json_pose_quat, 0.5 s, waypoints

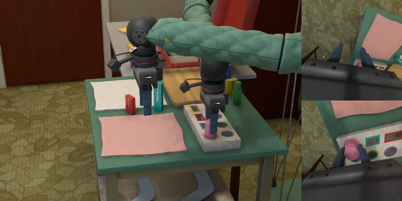R 613 338 65, 0 0 -100, 0 -100 0, 37. L 835 454 213, 0 0 -100, 0 -100 0, 50. Camera 1027 1652 805, -15 -89 -43, -98 17 -1
{"right": {"position": [0.613, 0.338, 0.065], "rotation": [0.000, -1.000, 0.000, -0.001], "gripper": 0.037}, "left": {"position": [0.835, 0.454, 0.213], "rotation": [0.000, -1.000, 0.000, 0.002], "gripper": 0.050}}

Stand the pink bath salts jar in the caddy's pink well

{"right": {"position": [0.613, 0.337, 0.050], "rotation": [0.001, -1.000, 0.000, -0.001], "gripper": 0.031}, "left": {"rotation": [0.001, -1.000, 0.000, 0.002]}}
